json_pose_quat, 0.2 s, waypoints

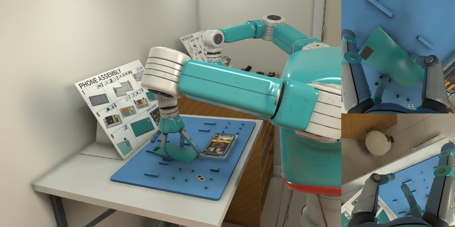R 431 -314 126, -1 0 -100, -32 95 0, 22, tips 0 -18 123, 96 0 108, 0 18 123, -96 0 109. L 471 58 26, -3 -6 -100, -24 -97 7, 65, tips 0 39 124, 96 0 108, 0 -40 124, -96 0 109. Base. Camera 83 892 480, 40 -85 -33, -91 -39 -9
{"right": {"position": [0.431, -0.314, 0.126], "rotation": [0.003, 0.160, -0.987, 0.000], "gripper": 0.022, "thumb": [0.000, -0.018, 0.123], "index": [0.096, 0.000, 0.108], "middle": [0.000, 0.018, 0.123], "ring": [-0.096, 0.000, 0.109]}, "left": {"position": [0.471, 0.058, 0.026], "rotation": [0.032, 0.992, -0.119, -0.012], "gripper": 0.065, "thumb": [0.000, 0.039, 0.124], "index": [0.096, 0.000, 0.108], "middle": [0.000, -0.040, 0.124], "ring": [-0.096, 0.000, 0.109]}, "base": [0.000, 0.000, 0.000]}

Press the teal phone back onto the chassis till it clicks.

{"right": {"middle": [0.000, 0.017, 0.123]}, "left": {"gripper": 0.055, "thumb": [0.000, 0.038, 0.123], "middle": [0.000, -0.038, 0.123], "ring": [-0.096, 0.000, 0.108]}}
